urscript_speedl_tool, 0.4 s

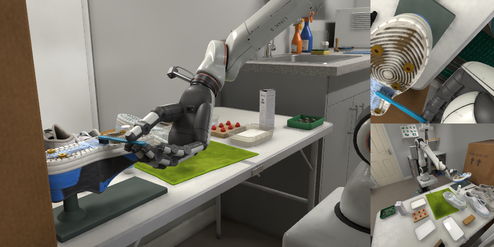R -101 202 666, -70 0 -71, 8 99 -7, 0, tips 21 54 176, 30 74 177, 6 75 178, -17 75 173, -39 74 155. Base. Camera 1072, -1 24 97, 100 3 0

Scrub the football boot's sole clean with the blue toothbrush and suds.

speedl(in_tool([0.080, -0.060, 0.002, 0.00, 0.01, 0.49]), a=5)
rq_move(255)
set_thumb([0.000, 0.000, 0.000])
set_index([0.000, 0.000, 0.000])
set_middle([0.000, 0.000, 0.000])
set_ring([0.000, 0.000, 0.000])
set_little([0.000, 0.000, 0.000])
set_base([0.000, 0.000, 0.000])
